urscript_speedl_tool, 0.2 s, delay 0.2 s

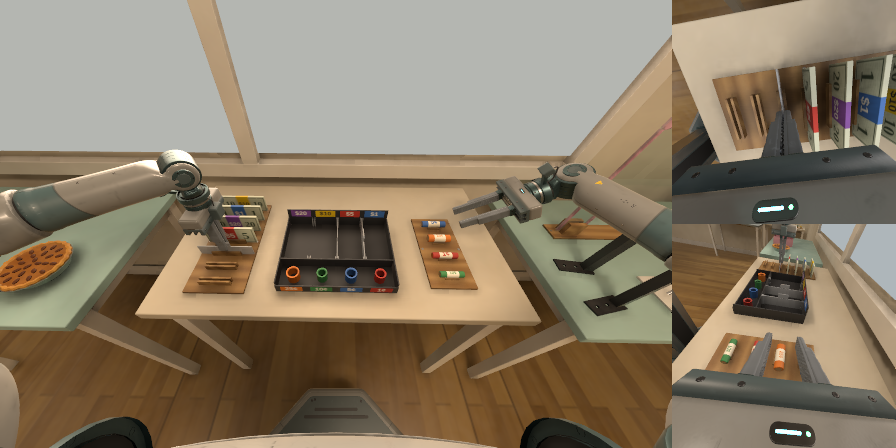R 365 464 464, -87 50 1, 1 0 100, 44. L -337 532 413, 0 100 0, 2 0 100, 2. Base. Head 0 47. Camera 585, 0 73 68, 100 0 0

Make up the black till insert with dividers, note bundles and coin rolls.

speedl(in_tool([0.000, 0.000, 0.000, 0.00, 0.00, 0.00]), a=5) # right
rq_move(167) # right
speedl(in_tool([-0.024, 0.001, -0.106, 0.01, 0.01, -0.22]), a=5) # left
rq_move(255) # left
set_base([0.000, 0.000, 0.00])
set_head([0.00, 0.00])
